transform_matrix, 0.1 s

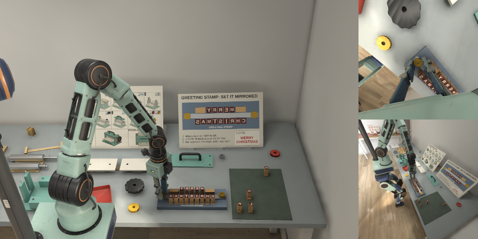R 284 -248 851, 0 -1 -100, 90 -44 0, 25. Base. Camera -854 -426 2015, 81 7 -58, 5 -100 -4
matrix: 0.440 0.898 -0.002 0.284 0.898 -0.440 -0.005 -0.248 -0.005 0.000 -1.000 0.851; gripper: 0.025
base: 0.000 0.000 0.000

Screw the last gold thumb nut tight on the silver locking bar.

matrix: 0.812 0.584 0.000 0.285 0.584 -0.812 -0.004 -0.246 -0.002 0.003 -1.000 0.851; gripper: 0.013
